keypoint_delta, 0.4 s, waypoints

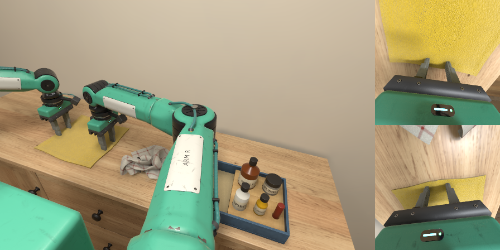R -264 544 619, 0 100 0, -32 0 -95, 42. L -462 545 690, 1 100 1, -32 1 -95, 42. Base. Camera 561, 4 58 81, 100 -7 0

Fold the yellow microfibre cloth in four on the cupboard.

R500501500497501490504501509 L500504500504499509497499491
